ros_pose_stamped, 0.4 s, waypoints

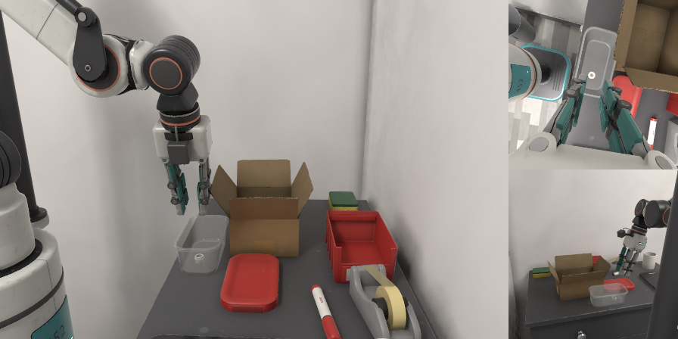R 409 56 153, 0 29 -96, 100 0 0, 28. Camera 578 -648 425, -7 95 -29, 100 7 -2
pose: {position: {x: 0.4093, y: 0.0558, z: 0.1528}, orientation: {x: -0.699, y: -0.699, z: -0.104, w: 0.106}}
gripper: {position: 0.0281}

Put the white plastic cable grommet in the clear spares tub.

pose: {position: {x: 0.4106, y: 0.0482, z: 0.1766}, orientation: {x: -0.700, y: -0.699, z: -0.106, w: 0.105}}
